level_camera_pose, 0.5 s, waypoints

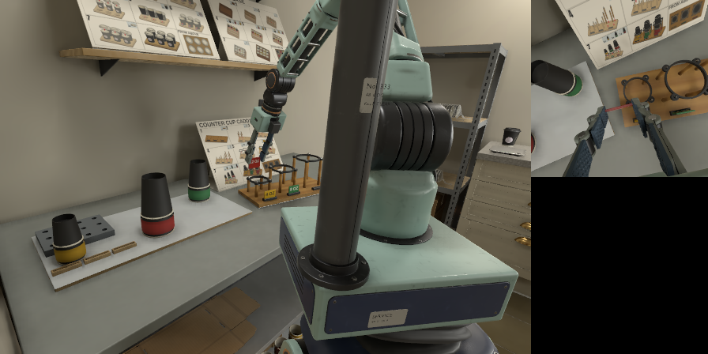R -23 260 977, -24 91 33, 81 0 59, 47. Camera 445, 1 33 95, 100 -4 0
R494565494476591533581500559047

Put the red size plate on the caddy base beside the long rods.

R538578512478591534583500556035
